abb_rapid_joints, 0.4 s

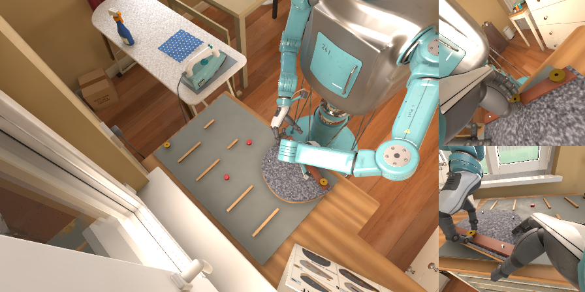R joints 4 13 -44 116 3 -51 66, 363 60 56, -1 72 -70, 100 -3 -4, 67, tips 15 -12 123, 15 96 126, 6 44 75. L joints 80 33 -99 89 107 -90 -122, 372 176 67, 0 -1 -100, 100 7 0, 18, tips 18 -31 124, 24 -64 125, 7 -64 125. Torso joints 302. Base. Camera 795 418 1043, -17 -45 -88, -83 55 -12
T_ROB_R: MoveAbsJ [4.0,12.6,-44.1,116.3,3.0,-50.5,66.3], vmax, fine, tool0;
T_ROB_R: g_MoveTo 66.9;
T_ROB_R: Set_thumb [15.3,-12.1,123.0];
T_ROB_R: Set_index [15.3,96.0,126.3];
T_ROB_R: Set_middle [6.1,43.7,74.6];
T_ROB_L: MoveAbsJ [79.7,33.0,-98.5,89.1,107.5,-90.2,-121.9], vmax, fine, tool0;
T_ROB_L: g_MoveTo 17.9;
T_ROB_L: Set_thumb [17.5,-30.7,123.6];
T_ROB_L: Set_index [23.7,-63.8,124.9];
T_ROB_L: Set_middle [6.6,-63.6,125.0];
Set_torso [301.9];
Set_base [0.0,0.0,0.0];

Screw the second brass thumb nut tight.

T_ROB_R: MoveAbsJ [4.4,12.5,-44.2,115.4,4.1,-51.5,66.3], vmax, fine, tool0;
T_ROB_R: g_MoveTo 65.5;
T_ROB_R: Set_thumb [15.0,-11.8,122.9];
T_ROB_R: Set_index [12.4,93.3,126.0];
T_ROB_R: Set_middle [5.8,43.4,75.3];
T_ROB_L: MoveAbsJ [79.8,32.8,-98.6,89.1,107.5,-90.4,-121.7], vmax, fine, tool0;
T_ROB_L: g_MoveTo 2.9;
T_ROB_L: Set_thumb [13.4,-56.7,112.5];
T_ROB_L: Set_index [21.7,-52.7,121.1];
T_ROB_L: Set_middle [5.6,-50.6,120.0];
Set_base [0.1,-0.2,0.0];
